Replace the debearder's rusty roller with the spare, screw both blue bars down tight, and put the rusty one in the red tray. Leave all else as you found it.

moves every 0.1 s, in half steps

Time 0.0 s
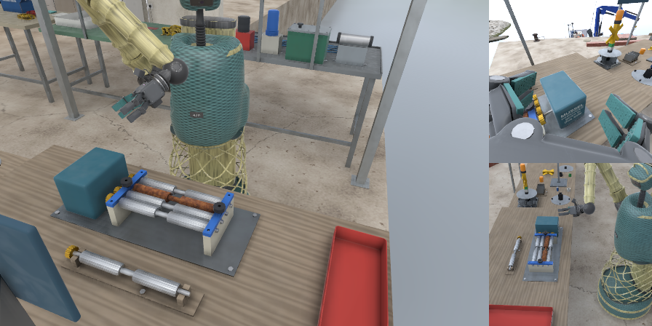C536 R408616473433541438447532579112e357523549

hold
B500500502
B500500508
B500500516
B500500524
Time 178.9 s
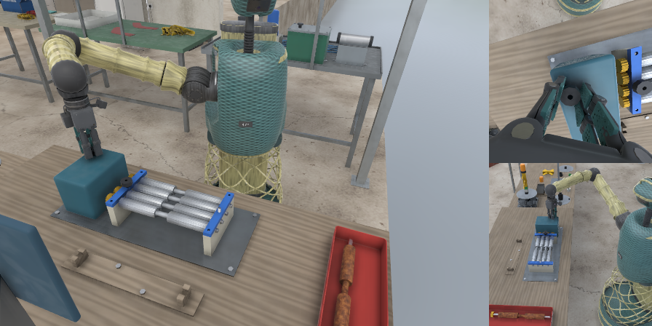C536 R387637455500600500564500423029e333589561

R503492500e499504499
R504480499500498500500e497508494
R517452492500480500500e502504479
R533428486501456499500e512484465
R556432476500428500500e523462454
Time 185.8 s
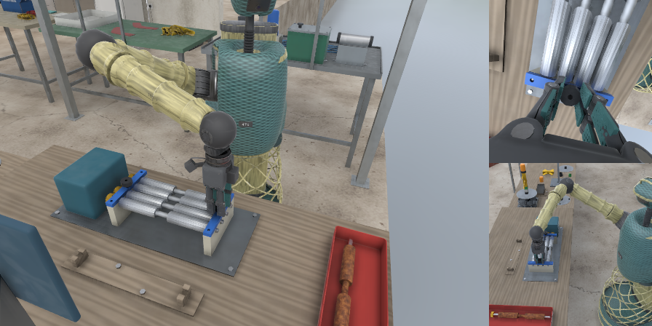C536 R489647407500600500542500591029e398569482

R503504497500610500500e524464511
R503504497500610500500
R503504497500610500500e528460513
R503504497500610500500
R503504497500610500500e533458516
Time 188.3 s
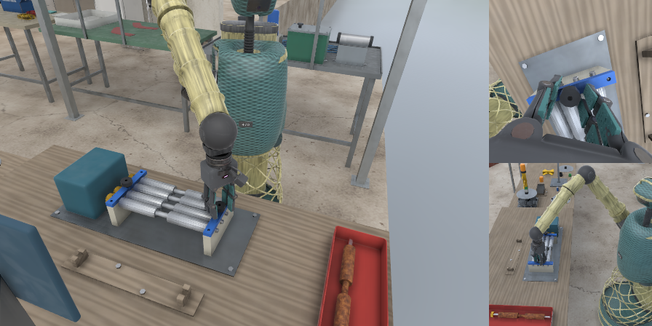C536 R489647407500600500418500443042e445530501

R500500500500454500500
R500500500500414500500e437524481
R499500499500396500500e422534476
R497500500500392500500e423538475
R501500501500390500500e429540475
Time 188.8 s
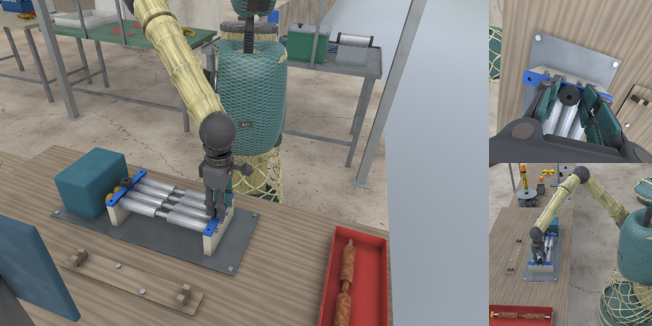C536 R489647407500600500478500402042e430536497

R501500501500392500500e433542474
R500500500500392500500
R500500500500392500500e443546476
R501500501500392500500
R500500500501392499500e450548478
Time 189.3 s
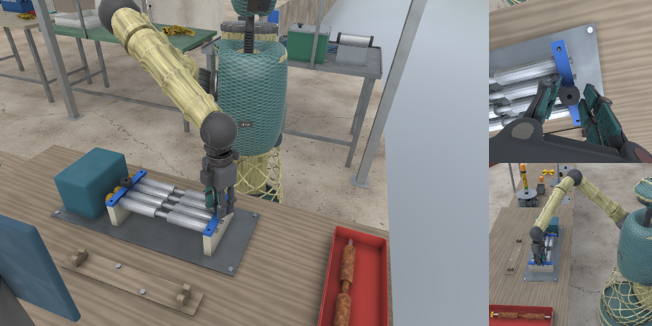C536 R489647407500600500572500431042e414548490

R500500500501392499500e454548477
R500502500500392500500e460548480
R501500501500390500500
R501500501500390500500e470544482
R500500500500392500500
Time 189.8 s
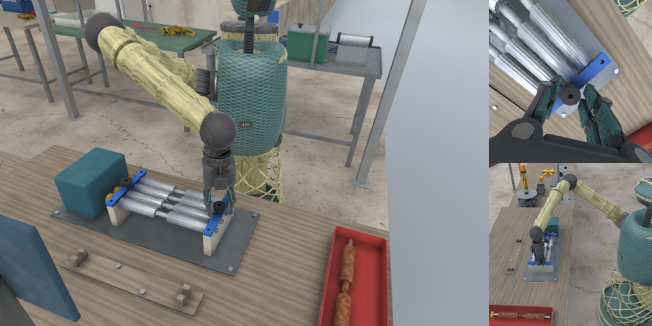C536 R489647407500600500596500527042e403560485

R500502500500392500500e474542483
R503498500500392500500e474544483
R501500501500392500500
R501500501500392500500e482538486
R501500501500392500500
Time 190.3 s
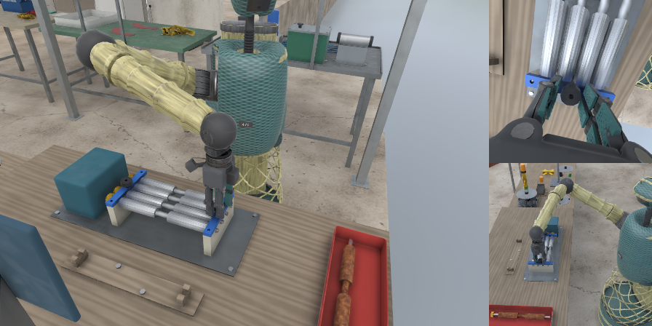C536 R489647407500600500528500596042e397571481

R500500500500392500500e485536487
R500500500500394500500
R500500500501396499500e488534490
R501500501501398499500
R501500501500398500500e491532490
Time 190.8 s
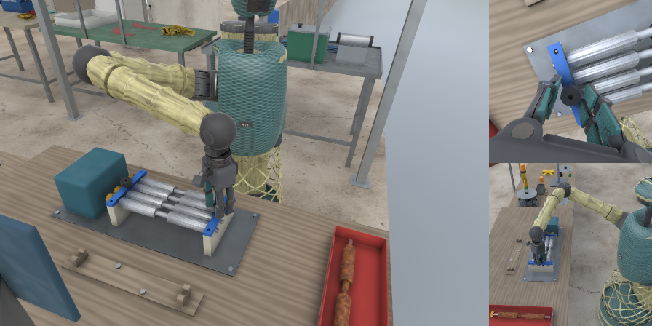C536 R489647407500600500435500576042e393580478

R501500501500396500500
R500500500500396500500e493528490
R501500499500396500500
R500500500500396500500e490530492
R501500501500396500500
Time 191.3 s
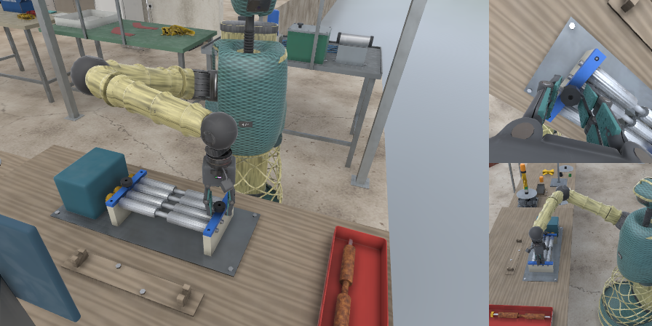C536 R489647407500600500401500488042e391588476

R500500500500398500500e493526493
R501498501501398499500
R500500500501416499500e497520494
R500500500500456500500
hold
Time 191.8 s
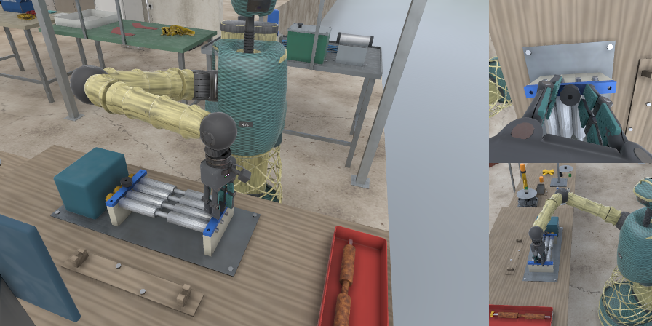C536 R489647407500600500437500422042e390593474

hold
hold
hold
R501500501500500500460
R501500501500500500460
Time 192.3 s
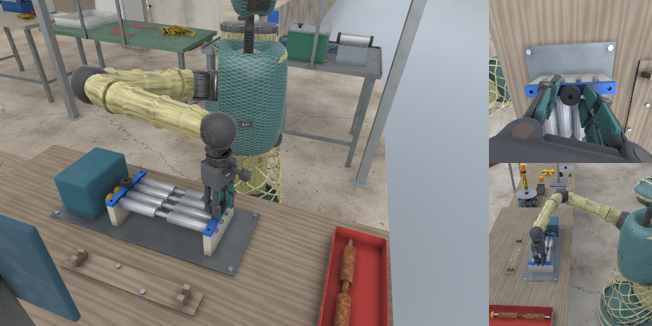C536 R489647407500600500438500422035e390593474

R501498499500500500460
hold
R501500499500504500500
R501500499500538500500e500494503
R501500499500580500500
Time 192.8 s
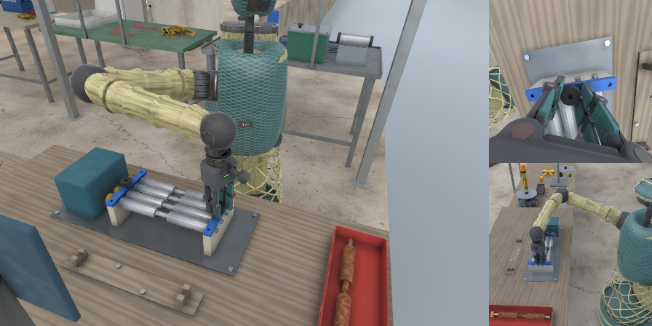C536 R489647407500600500423500436031e390592475

R501500499500600500500e501480507
R501500499500604500500
R501500499500604500500e505476506
R501500499499604501500
R501498499499604501500e507474507
